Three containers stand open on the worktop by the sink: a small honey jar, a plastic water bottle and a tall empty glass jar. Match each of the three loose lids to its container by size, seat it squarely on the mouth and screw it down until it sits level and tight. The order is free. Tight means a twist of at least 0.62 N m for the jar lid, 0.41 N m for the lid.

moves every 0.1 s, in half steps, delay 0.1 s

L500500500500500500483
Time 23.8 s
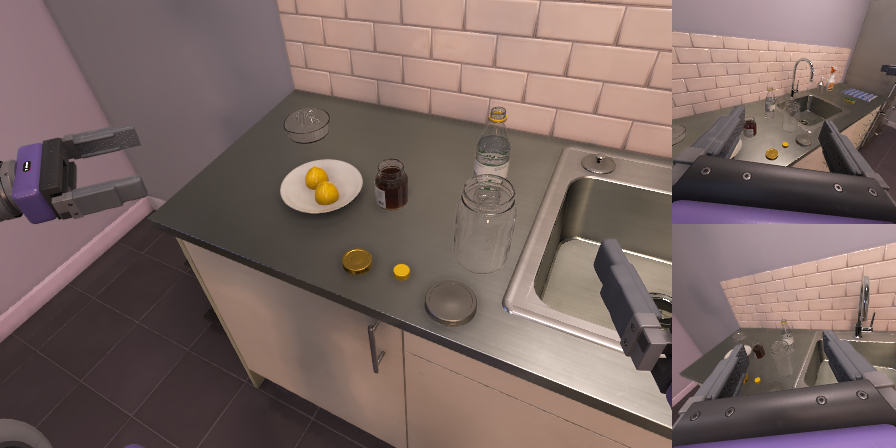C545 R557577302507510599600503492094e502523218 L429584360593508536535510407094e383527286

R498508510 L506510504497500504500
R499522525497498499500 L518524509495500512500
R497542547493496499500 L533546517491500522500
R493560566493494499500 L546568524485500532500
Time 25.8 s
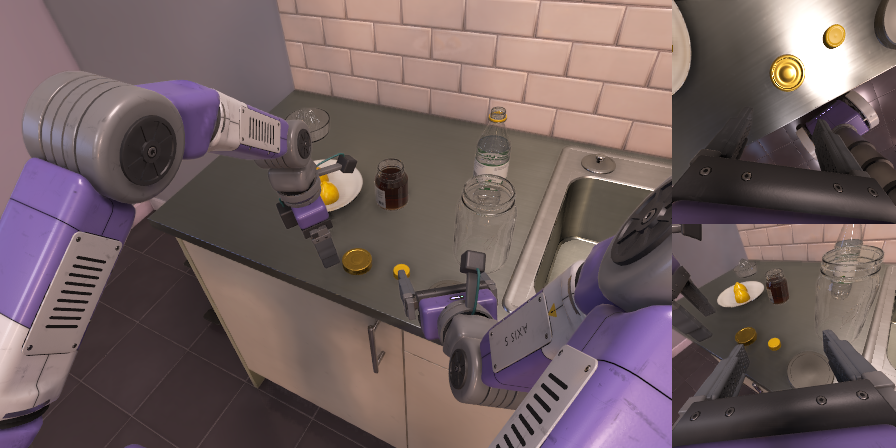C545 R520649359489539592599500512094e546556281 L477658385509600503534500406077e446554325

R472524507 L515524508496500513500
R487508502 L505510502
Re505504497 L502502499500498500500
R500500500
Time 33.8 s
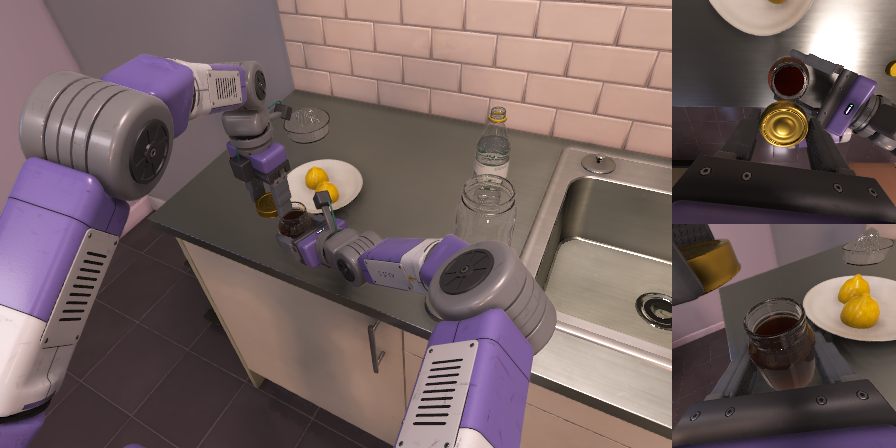C545 R459666407441537572577500564068e527604312 L454641398500600500577500436058e442556329

L514510518
L523522528
L530530536
L524534530
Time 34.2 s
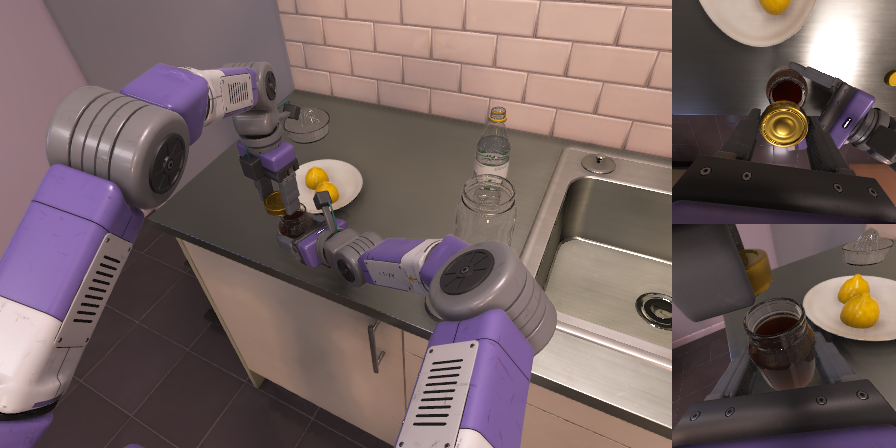C545 R459666407441537572577500564068e527604312 L459645404500600499577500436058e444565334

L513534516
L505524506
R500502500
hold
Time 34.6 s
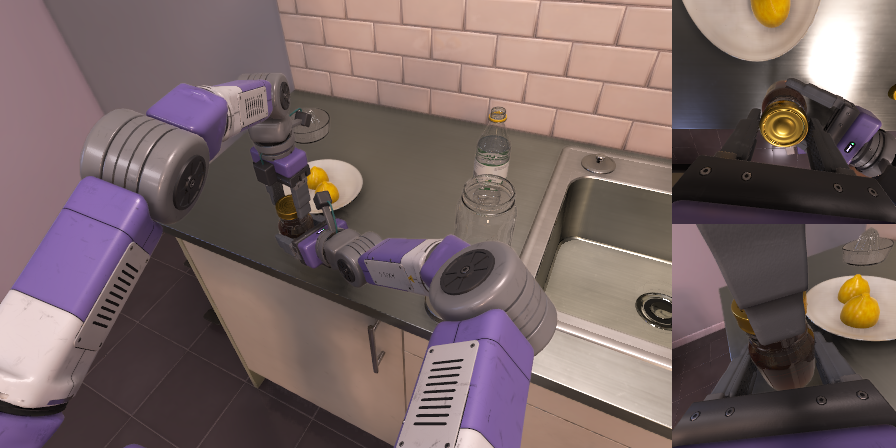C545 R459666407441537572577500564068e527604312 L461650406500600500577500436058e445570336

hold
L500504500
L499508498
L501510497
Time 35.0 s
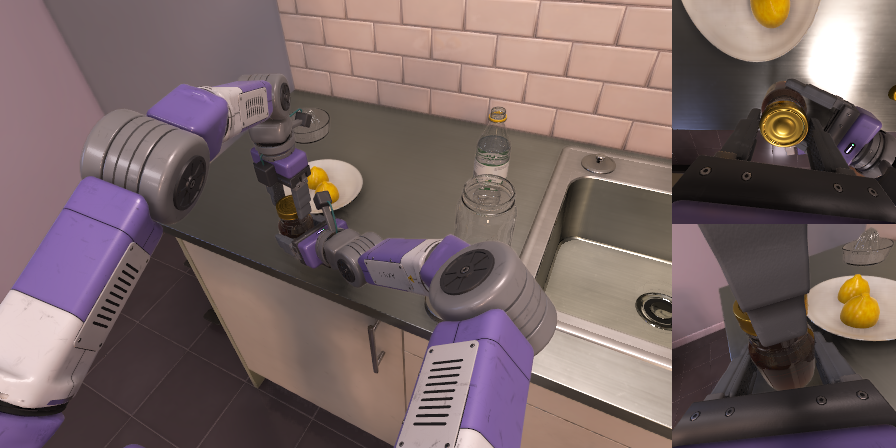C545 R459666407441537572577500563068e527604312 L461651406500600500577500436058e445570336

L502508499
hold
hold
hold
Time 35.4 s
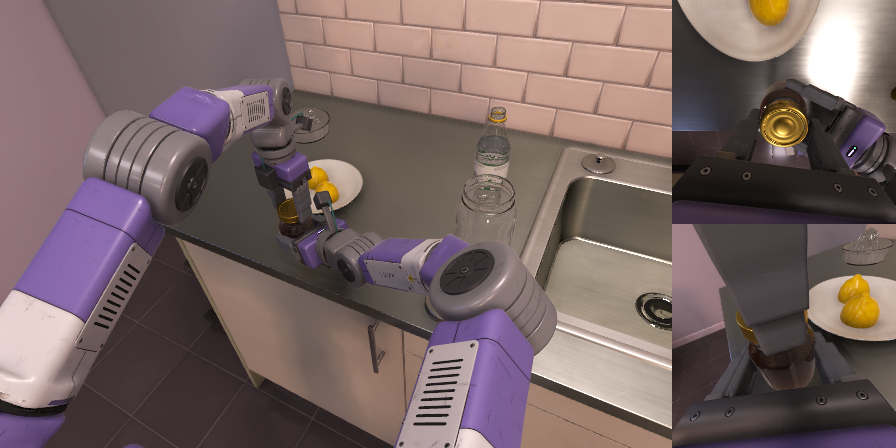C545 R459666407441537572577500563068e527604312 L461652405500600500577500436058e445571336

L500506500
L500512500500502500500
L500510500500522500500
L500506500500546500500
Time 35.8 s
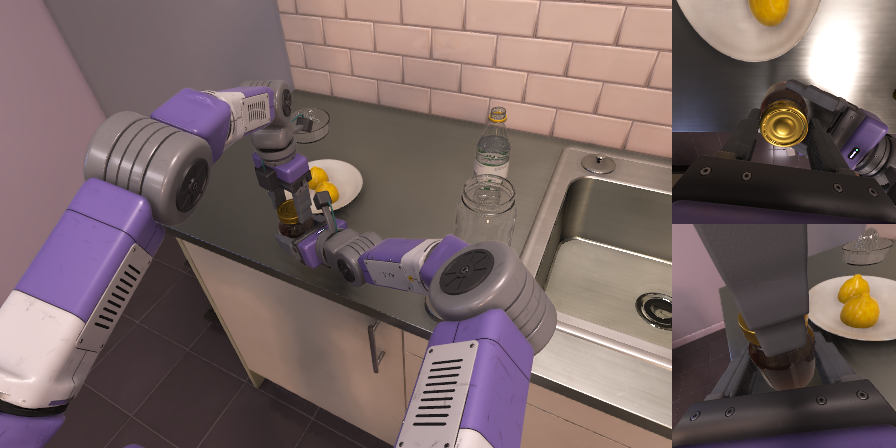C545 R459666407441537572577500563068e527603312 L461653405500600500575500434058e445571336

L500506500500574500500
L500506500499596498500
L500506500500606500500
L500506500500608500500
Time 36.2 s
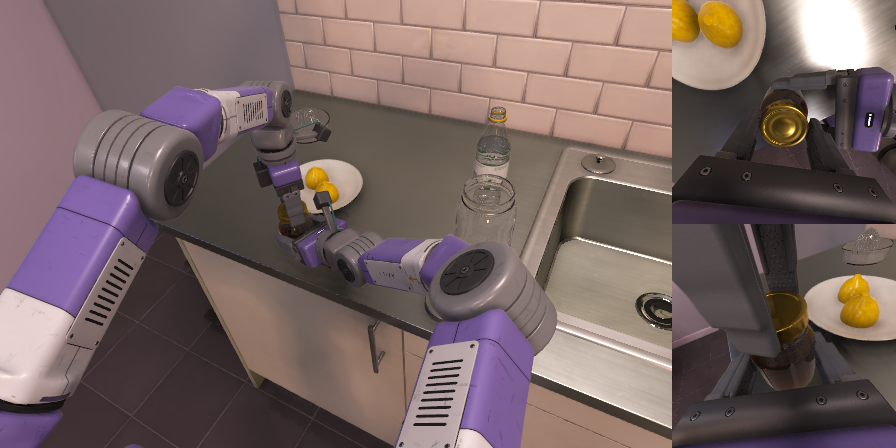C545 R459666407441537572577500563068e527603312 L461653405500600500525500403058e443570337

L499506503499608498500
L499506503500608500500
L499506503500608500500
L499506503500608500500
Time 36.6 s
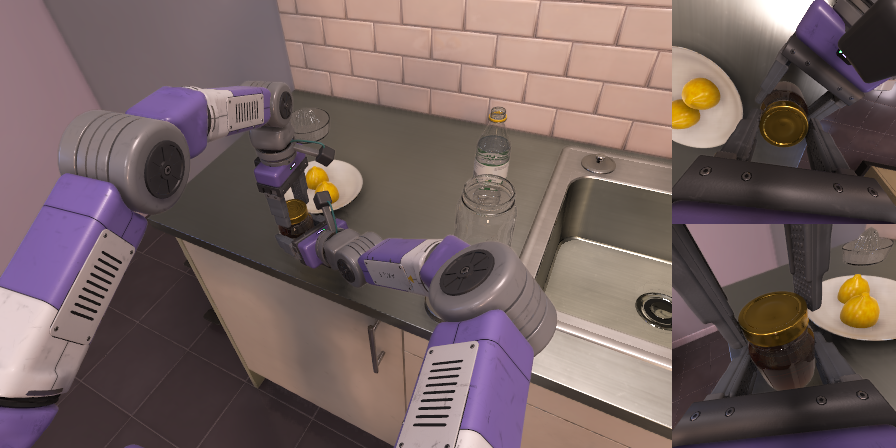C545 R459666407441537572577500563068e527604312 L461653405500600500447500415058e439570338

L499504503500608500500
L499504503500608500500
L499504503500608500500
L499504503500608500500
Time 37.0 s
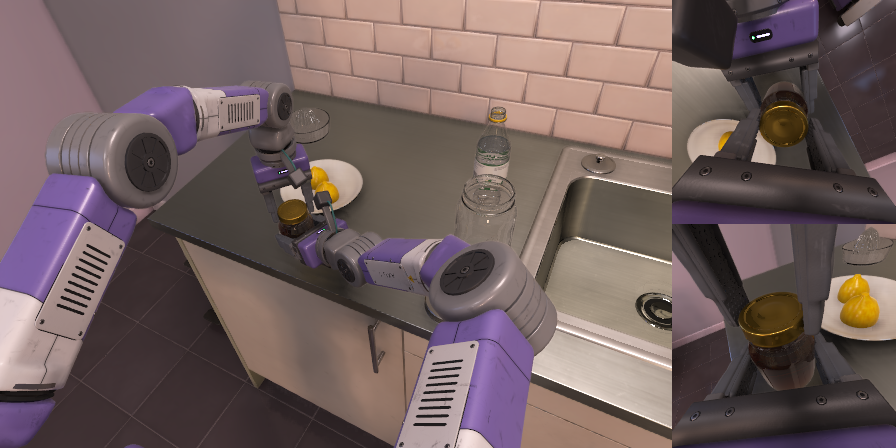C545 R459666407441537572577500563068e527604312 L461653405500600500402500480058e435569340

L502504504500608500500
L502504504500608500500
L502504504500608500500
L501504502502608499500
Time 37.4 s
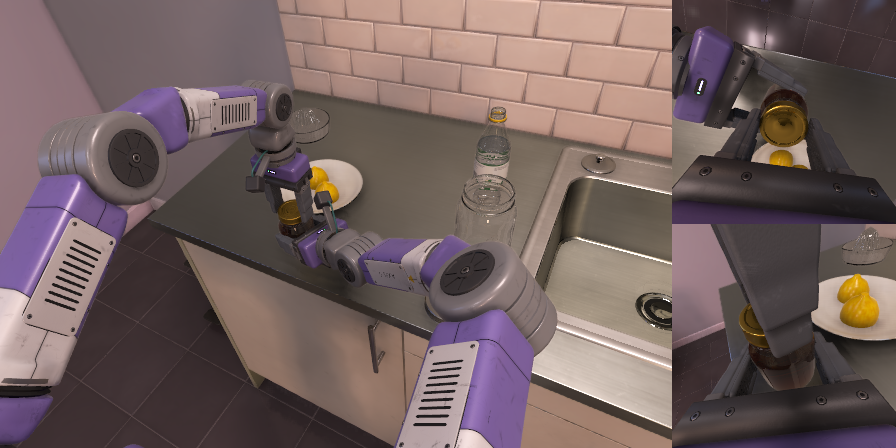C545 R460666407441537572577500563068e527604312 L461654405500600500418500557058e431570341

L501504502502608499500
L501502502500608500500
L501502502500608500500
L501502502500606500500
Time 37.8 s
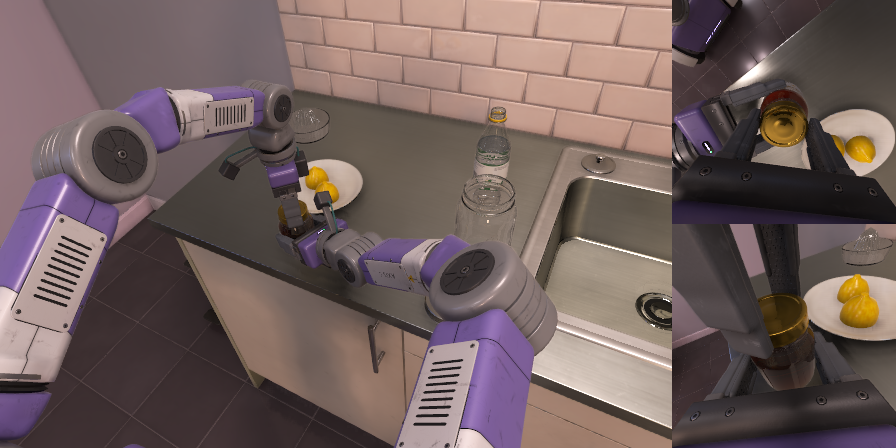C545 R460666407441537572577500563068e527603312 L461654405500600500485500599058e428571342

L501502502500592500500
L503502501502574499500
L503504501502556499500
L503506501500542500500
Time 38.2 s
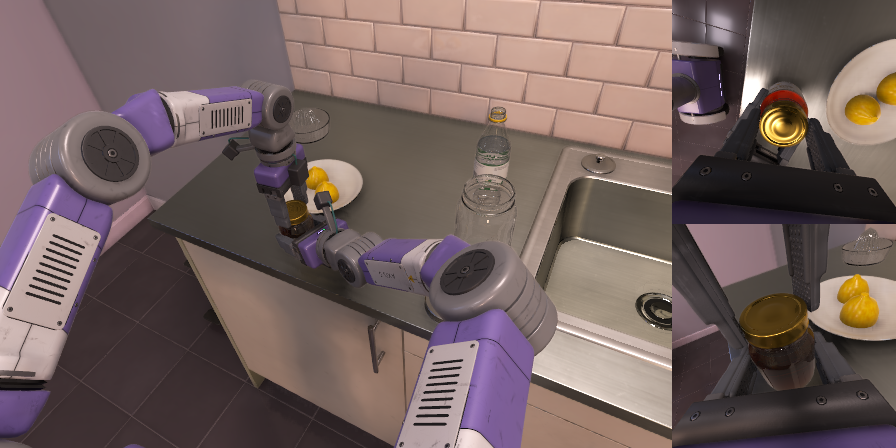C545 R460666407441537572577500563068e527603312 L461654405500600500551500586058e425573343

L503508501500530500500
L503508501500522500500
R498502501500498500500 L501506502500518500500
L500506500500512500500
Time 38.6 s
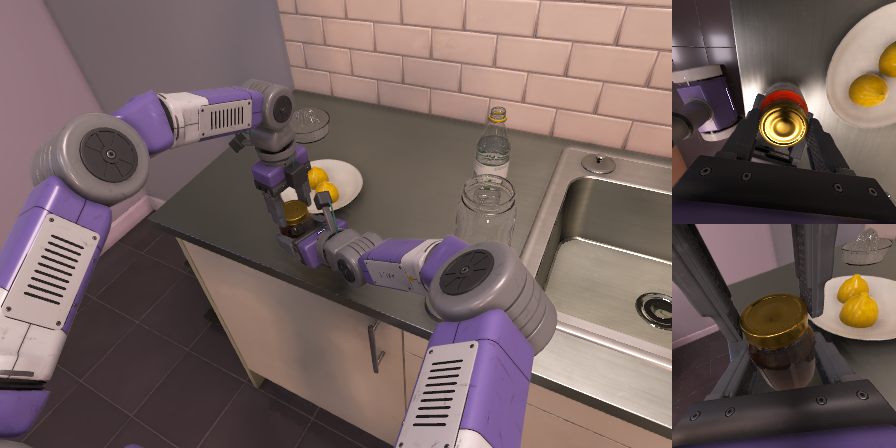C545 R460666407442537572578500563068e527604312 L461654406500600500565500576058e425574344

L501508497500510500500
hold
hold
L500504496498508501519
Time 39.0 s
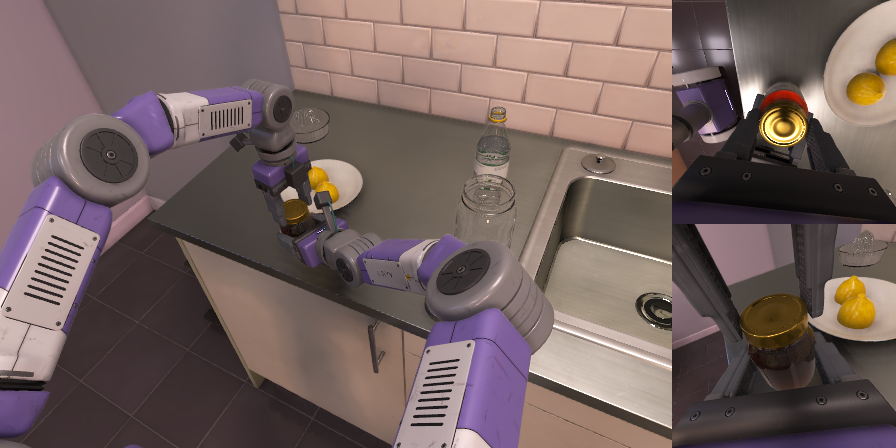C545 R460666408442537573578499562068e527603312 L461654406500600501566499575058e425574344

R495504496497494499518
L500502496
L499502494
R494502492
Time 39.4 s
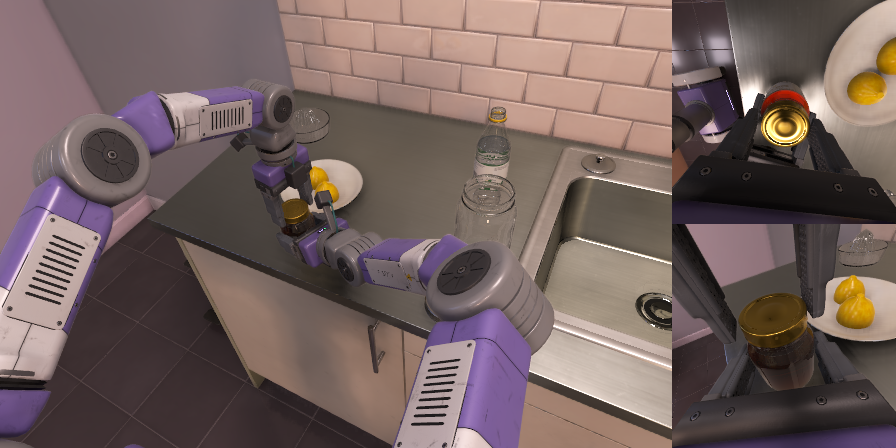C545 R460667408442537573578499562080e527604312 L461654406500600500567500575071e425574344

hold
hold
R500498496500500500508 L500498500
R511496486 L500482500
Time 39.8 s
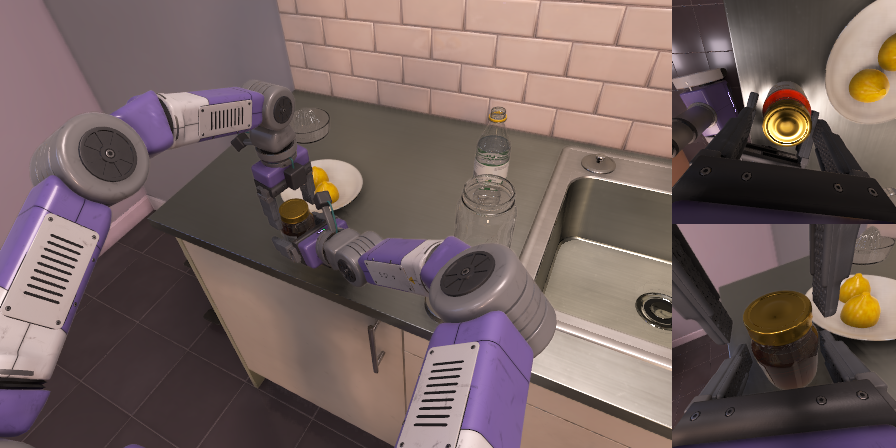C545 R459667407441538571577500564093e527604312 L461654405500600500568500573077e425574344

R524490472 L502464499500498500517
R541484457 L513456491500478500500
R551480445 L527462482500456500500
R559478440504502503500e561458460 L538482474500432500500
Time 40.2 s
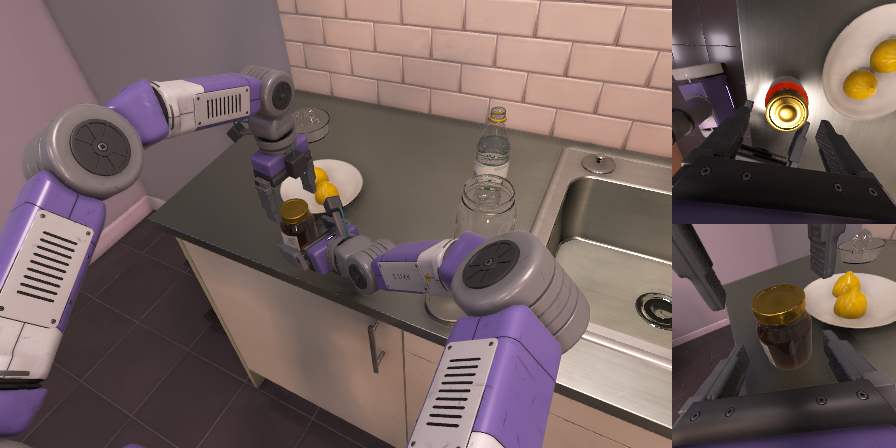C545 R466664400441538572577500564094e533598309 L463647404500600500559500580093e425570342

R564476440506504504500e562466455 L546504467500416500500
R570476440507506505500 L550512466500410500500
R575474439507506505500 L550512466500408500500
R576474439507506505500 L550512466500408500500
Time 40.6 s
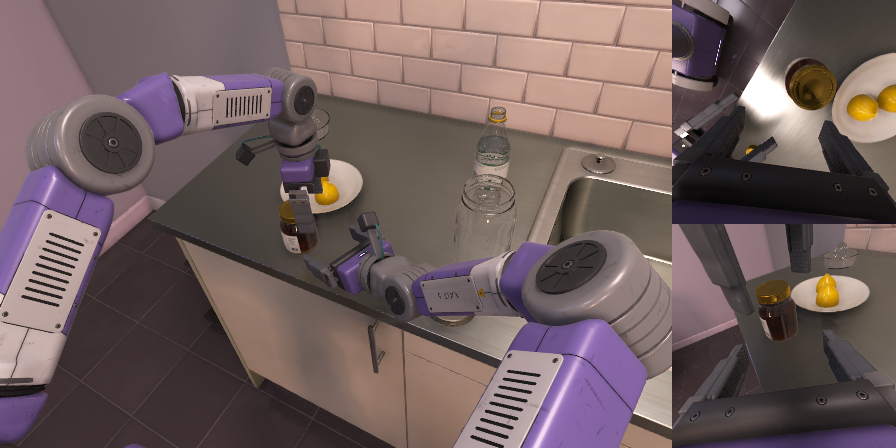C545 R480659386443533575580499560094e545589300 L473647397500600500501500600094e431566339

R576474439509506504500 L551512467500408500500
R576474439510508506500 L551512467500408500500
R577474440510508506500e552484426 L550512466500408500500
R577474440509506504500 L549512464500408500500
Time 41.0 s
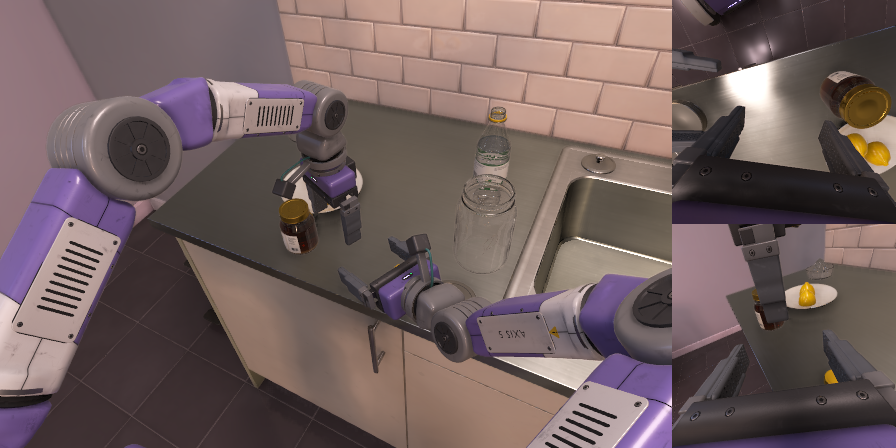C545 R499652370447525581584498555094e560583281 L485650388500600500429500571094e442563334

R575474439507506505500 L550512466500408500500
R575474439508506507500 L550512466499408498500
R576474439510508506500 L550512466499408498500
R577474440510508506500 L550512466500408500500
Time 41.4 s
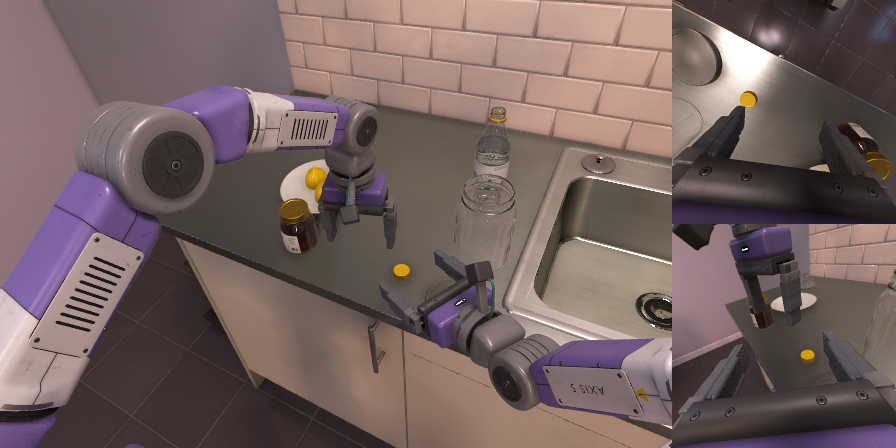C545 R514647358450518585586498551094e565579269 L494652381500600500402500517094e449563330

R579474444510508506500 L553512466500408500500
R586474454510508506500 L551512467500408500500
R591474467510508506500 L550512466500408500500
R596476487510508506500 L550510466500408500500
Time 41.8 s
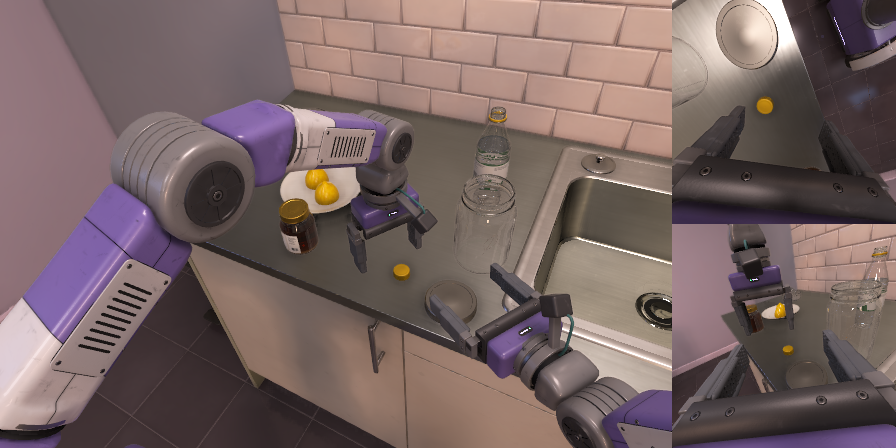C545 R535641345456509589590499544094e568573252 L507655373500600500418500442094e462565321

R598476504510508506500 L551510467500408500500
R597478522510508506500 L549512468500410500500
R588482536507508505500 L547512469500414500500
R565488534506506504500 L536510475500432500500
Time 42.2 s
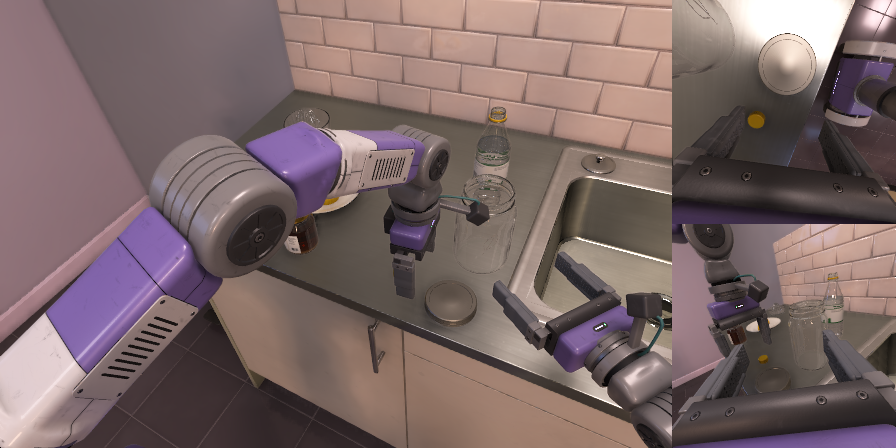C545 R554636347460501592592499540094e569574251 L516657366500600500466500406094e469568316

R544492525505506502500 L525506483500454500500
R522496513 L512502492500476500500
hold
hold
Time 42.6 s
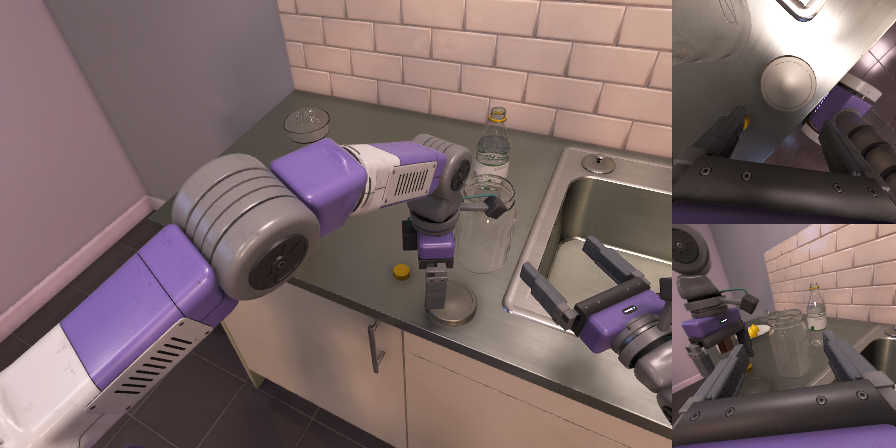C545 R562635352463498593593500537094e570577253 L521658363500600500495500400094e474571312

hold
L513510500
L526522498
L535534498
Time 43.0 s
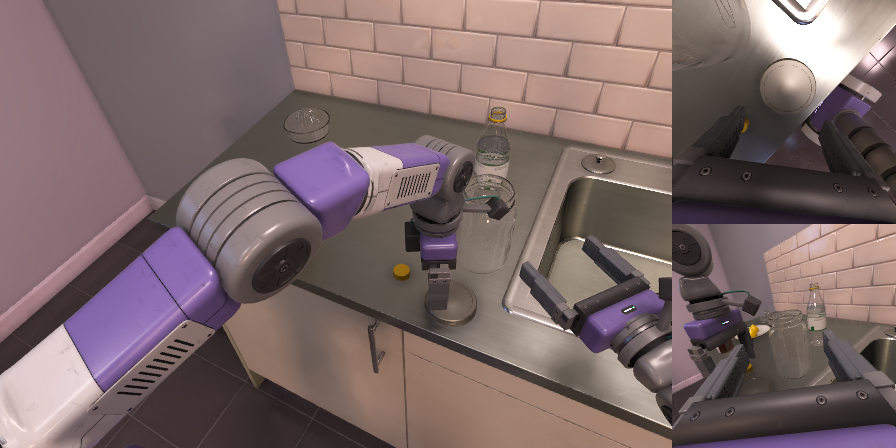C545 R562635352463498593593499537094e570577253 L524661363500600500495500400094e475575313

L538540499
L527542500
L512542501
L503538501
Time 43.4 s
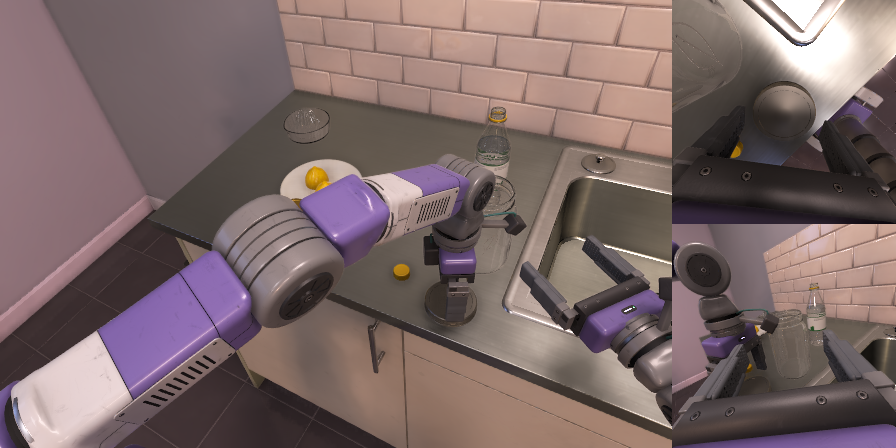C545 R562635352463498593593499537094e570577253 L529670362500600500495500400094e478586314

L502532499
L502518499
L500506500
hold
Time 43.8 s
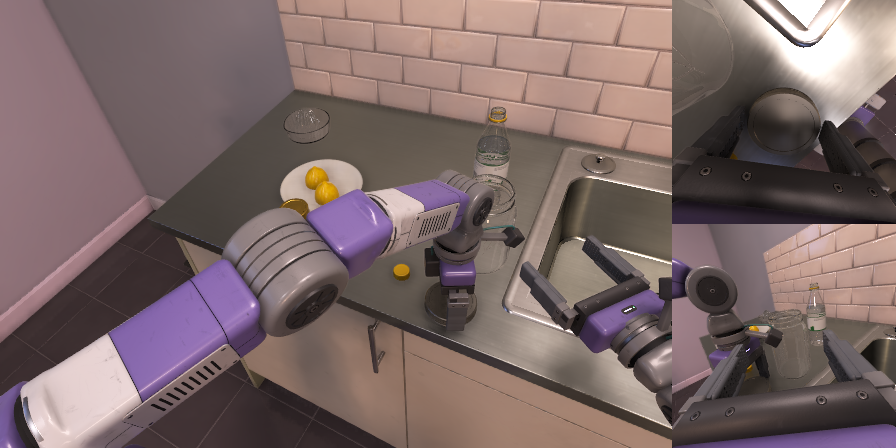C545 R562635352463498593593499537094e570577253 L529674362500600500495500400094e478589315

hold
L500500500500500500460
L500500500500500500460
L500500500500500500460
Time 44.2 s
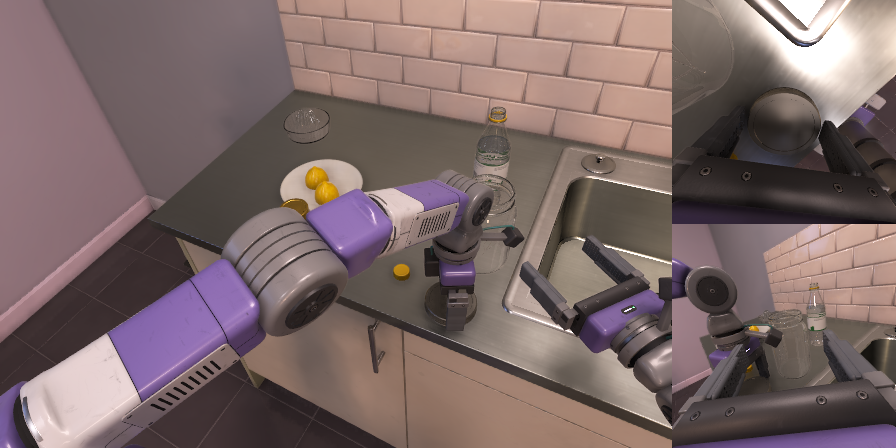C545 R562635352463498593593499537094e570577253 L529674362500600500495500400094e478589315

hold
hold
L500500500500500500490
L500496500500500500490
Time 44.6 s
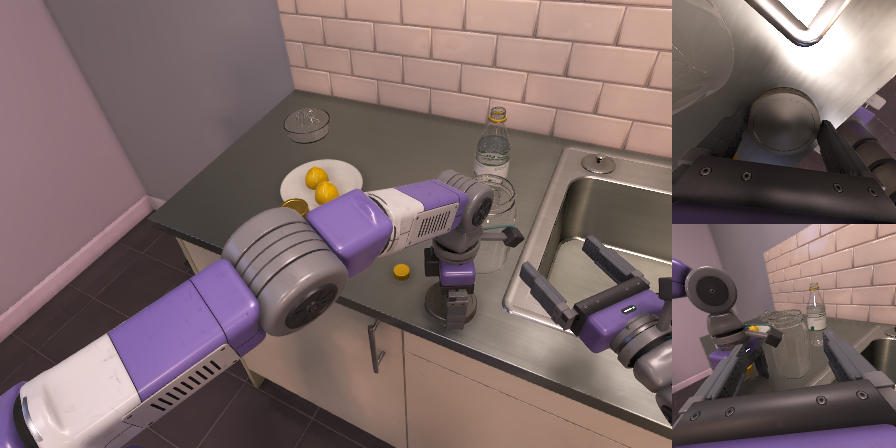C545 R562635352463498593593499537094e570577253 L529674362500600500495500400089e478589315

R496500506 L500480500500500500490
R494502514 L496460502500498500500
R490502525 L482436509500490500500
R486502534 L463420516500478500500
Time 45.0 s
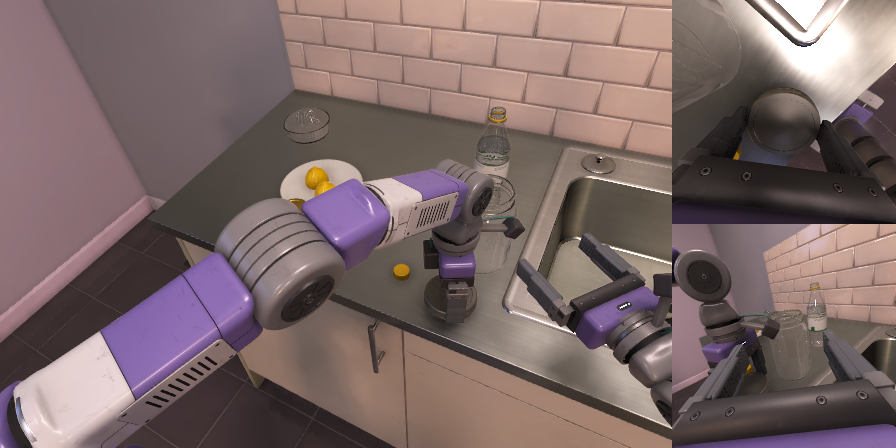C545 R561635354463498593593499537094e570577253 L528668363500600500496500400089e477586314

R481502541 L446420525500466500500
R478502549 L430428531500456500500
R480502553 L425434534498452501500
R479504551 L424436536498452501500
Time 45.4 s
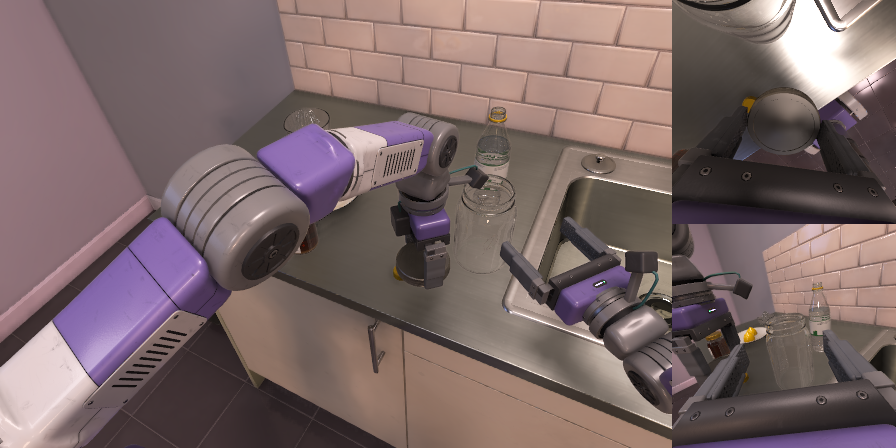C545 R557635364463498593593499537094e569580259 L516651369501600500524500403089e472570314

R482502545 L424436536501452502500
R485502537 L424434536501452502500
R489502526 L426434535500452500500
R493502517 L424436536500452500500
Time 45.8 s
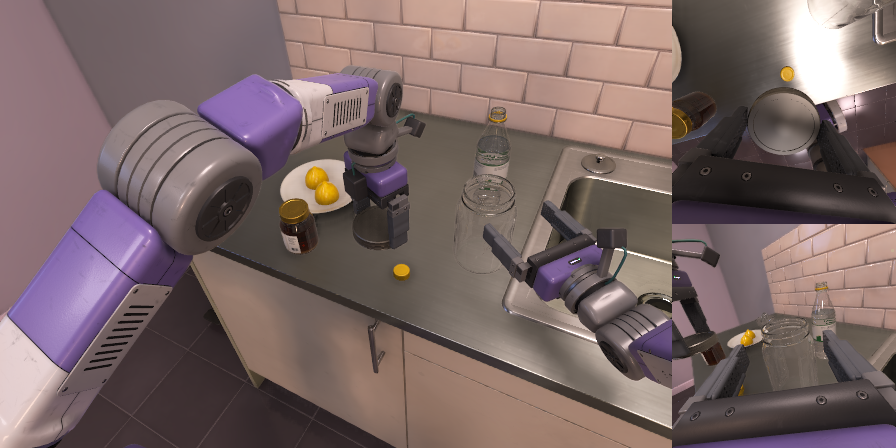C545 R553636373463498593593499537094e568584266 L499636377500600500558500418089e464559315

L426438535498454501500
R498500501 L430440534498456501500
R500500500 L446452525501464502500
L462468517501476502500
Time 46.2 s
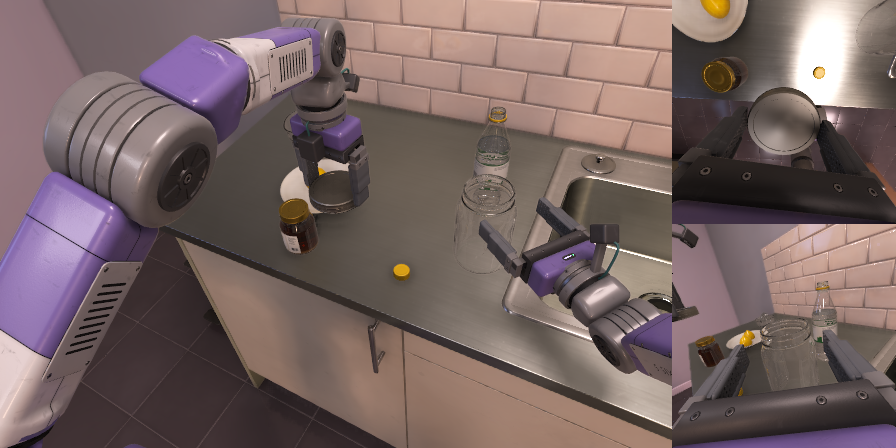C545 R553636375463498593593499537094e567584267 L484623385500600500582499443089e456553317

L482484509500488500500
L495496503
hold
hold
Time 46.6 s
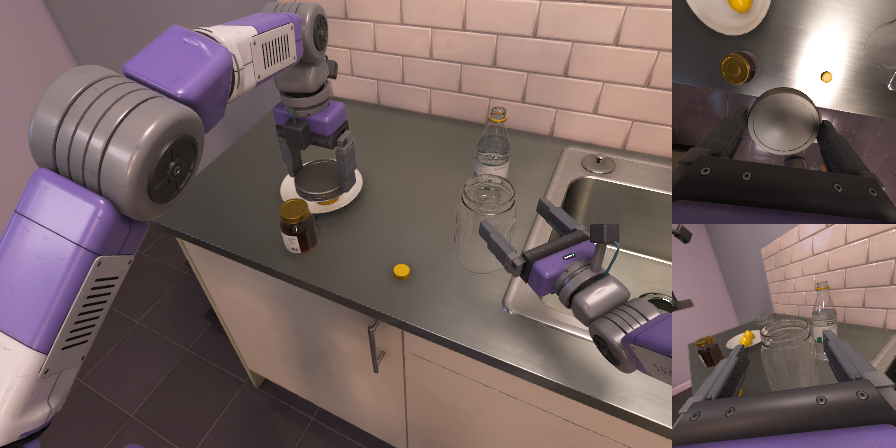C545 R553636375463498593593499537094e567584267 L480620387500600500587500450089e454551317

R495500512
R489500526
R482502540
R479502547
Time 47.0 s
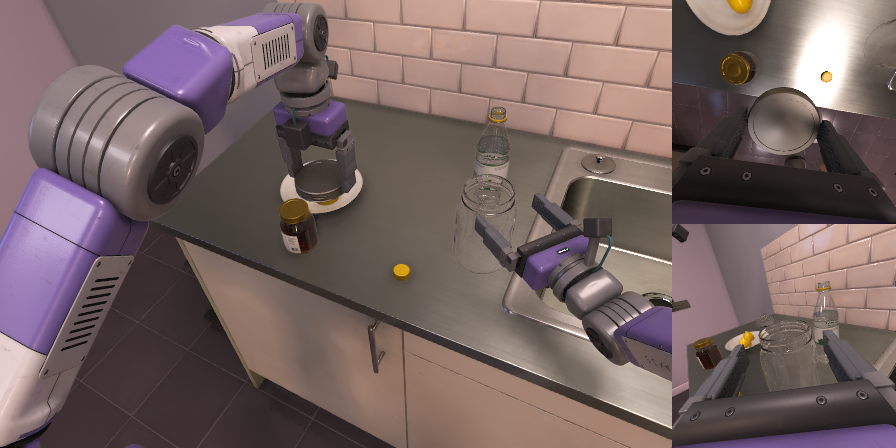C545 R551636379463498593593499537094e567585269 L480620387500600500586500450089e454551317

R481500546
R482500543
R485500537
R488502529
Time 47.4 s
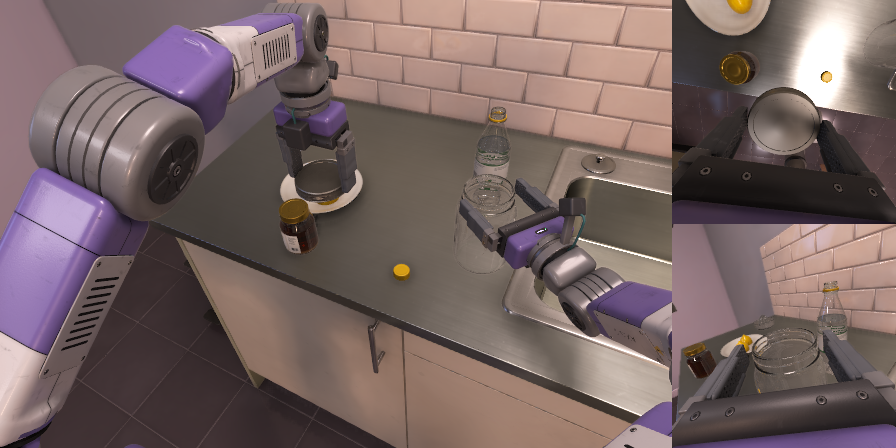C545 R547636389463498593593500537094e564589276 L480620387500600500586500450089e454551317

R495502516
R498500505
hold
hold
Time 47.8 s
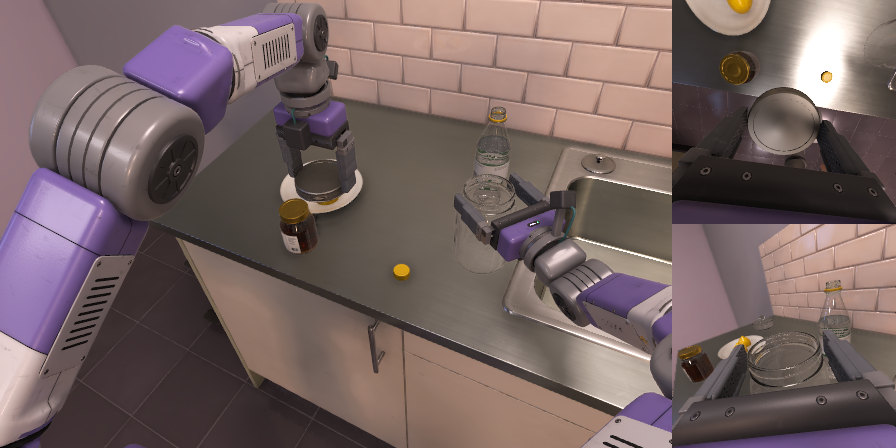C545 R546637392463498593593500537094e563590279 L480620387500600500586500450089e454551317

R500500500500500500460
R500500500501500502460
R500500500501500502460
R500500500500500500500
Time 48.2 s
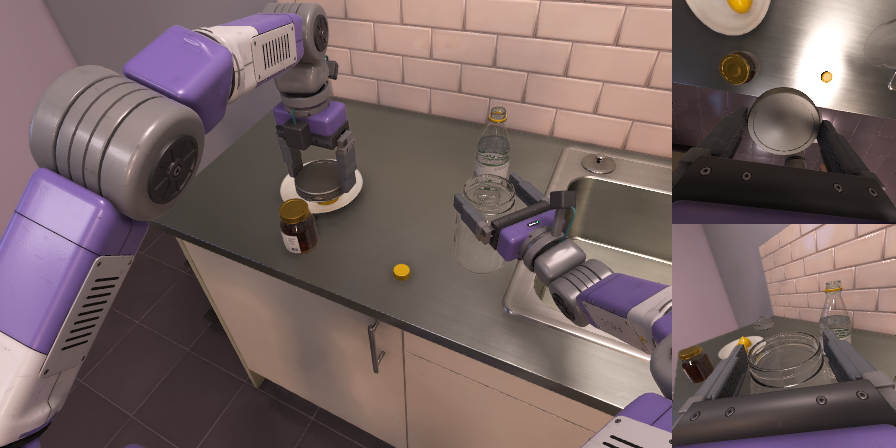C545 R546636392463498593593500537088e563590279 L480620387500600500586500450089e454551317

R499500498500500500460
R499500498499500498490
R500496500499500498490
R498482501500500500490
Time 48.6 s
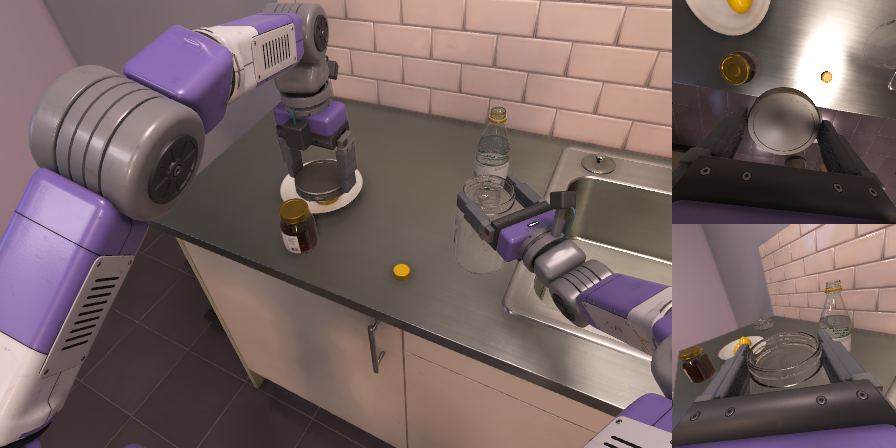C545 R546636392463498593593500537082e563590279 L480620387500600500586500450089e454551317

R492462502
R466440504502494499500
R439432504502490499500
R416454507501488502500
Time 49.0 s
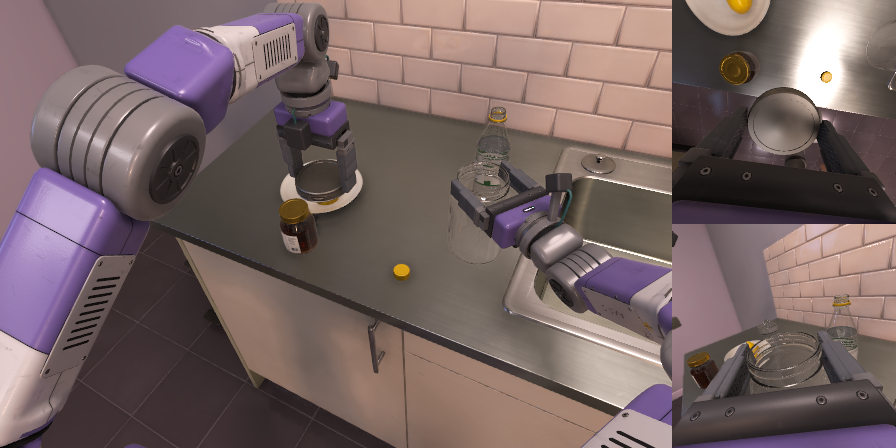C545 R541628392461499592592500539082e562585278 L480620387500600500586500450089e454551317

R403484509501486502500
R397506510501486502500
R397516510500488500500
R396518508502488499500
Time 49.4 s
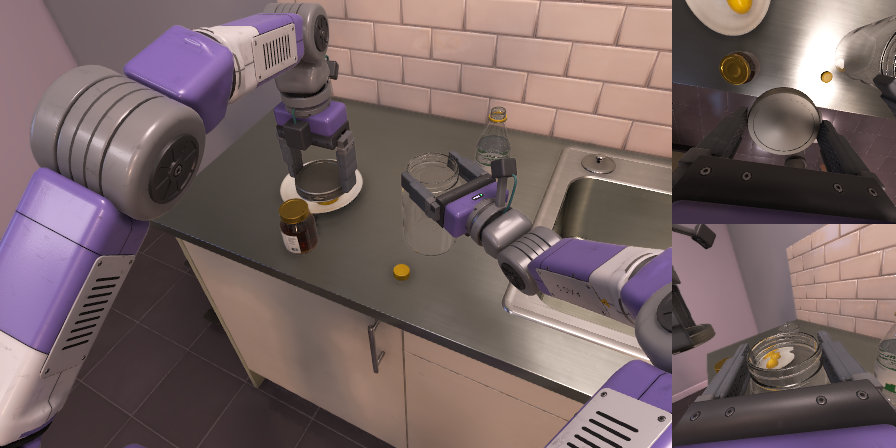C545 R520625395452498588588500548082e559582283 L480620387500600500586500450089e454551317

R397518505502486499500
R398518507500486500500
R401518508500488500500
R410518508500490500500
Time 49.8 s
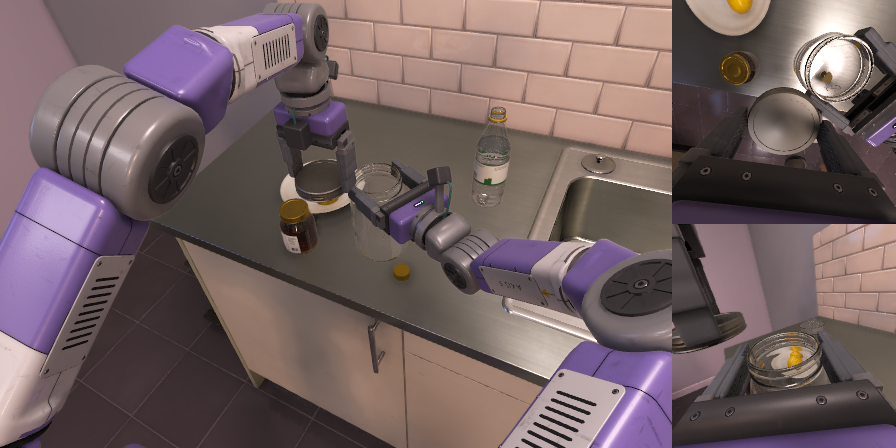C545 R497630397444498583583500556082e554586291 L480620387500600500586500450089e454551317

R424522505500490500500
R456526502
R484530499498498501512
R499520498
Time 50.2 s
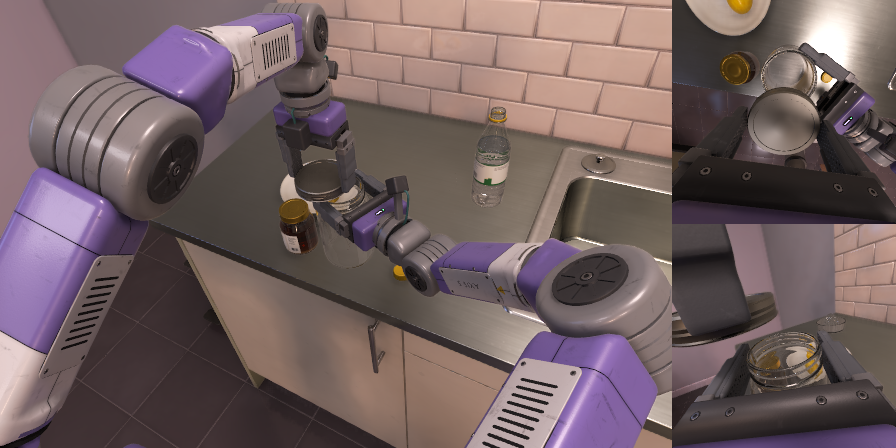C545 R484635399439498579579500561082e548592298 L480620387500600500586500450089e454551317

hold
R500502500
hold
hold
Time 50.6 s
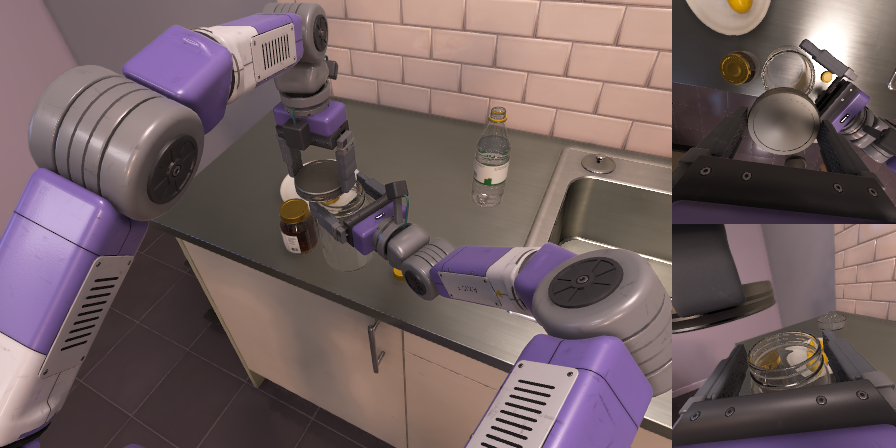C545 R484637398439498579579500561094e548594298 L480620387500600500586500450089e454551317

R500502500
R500510500
R500520500
R500520500
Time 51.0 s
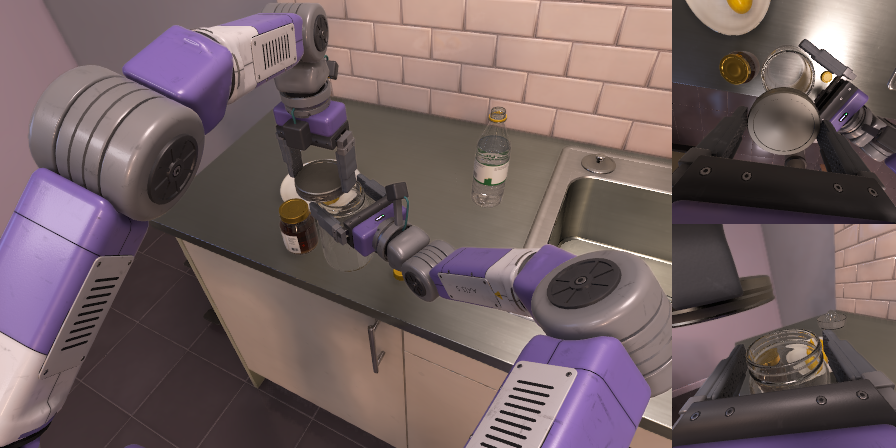C545 R484638398439498579579500561094e547594298 L480620387500600500586500450089e454551317

R502514499
R502508499
R500504500
hold
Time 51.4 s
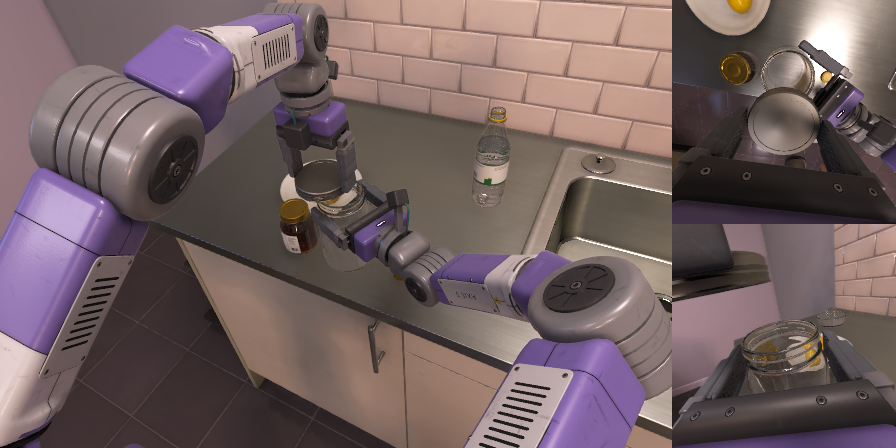C545 R484641398439498579579500561094e547597299 L480620387500600500586500450089e454551317

R500500500500500500460
R500500500500500500460
R500500500500500500460
hold
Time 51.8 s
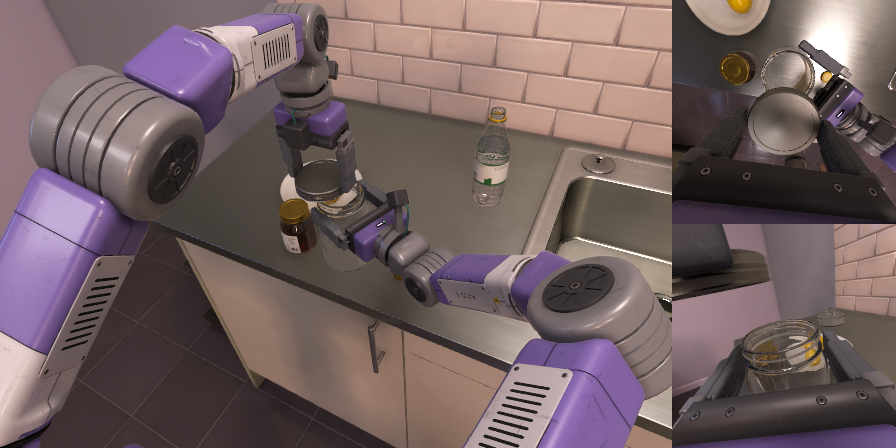C545 R484641398439498579579500561093e547597299 L480620387500600500586500450089e454551317

hold
hold
hold
hold
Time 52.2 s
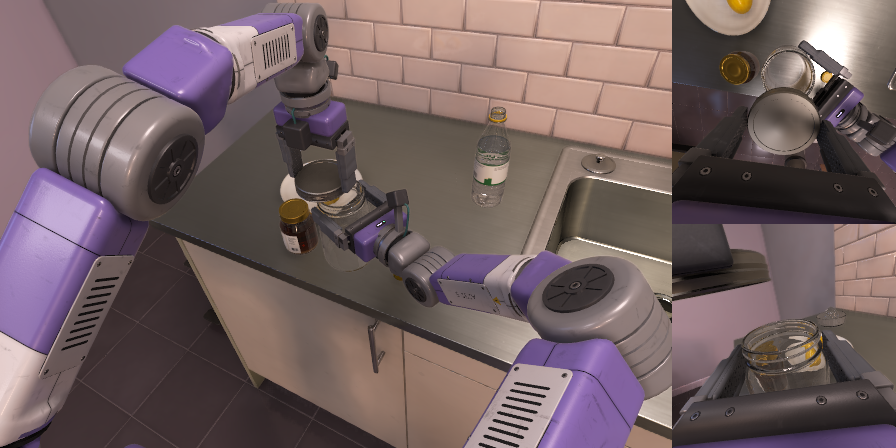C545 R484641398439498579579500561092e547597299 L480620387500600500586500450089e454551317

hold
hold
L506510512
L515520529
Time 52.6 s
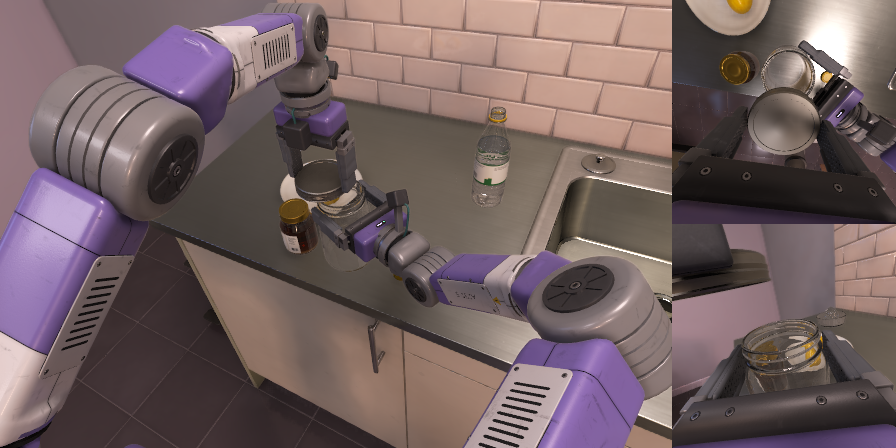C545 R484641398439498579579500561092e547597299 L481620387500600500586500450089e454551317

L523534540
L525542544
L515542530
L506536512
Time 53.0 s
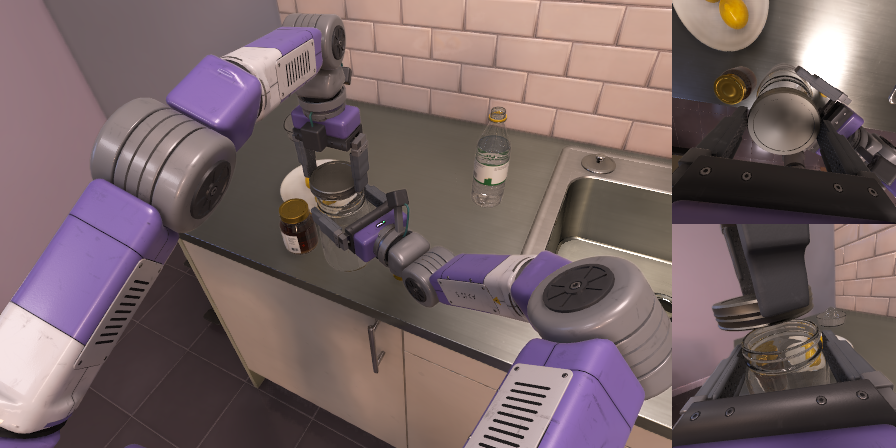C545 R484641399439498579579500561092e547597299 L485629396500600500586500450089e456566327

L504520503
hold
hold
hold
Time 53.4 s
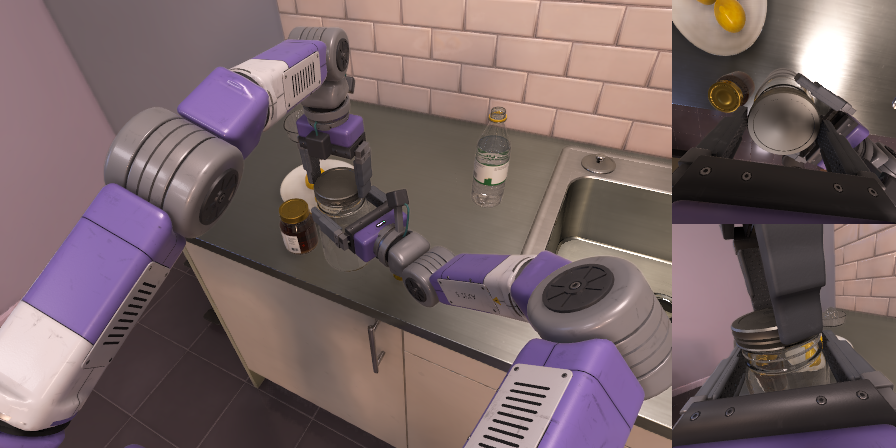C545 R484641398439498579579500561092e547597299 L486632396500600500586500450089e456567327

L500502500
L499506498
L499510498
L500508500
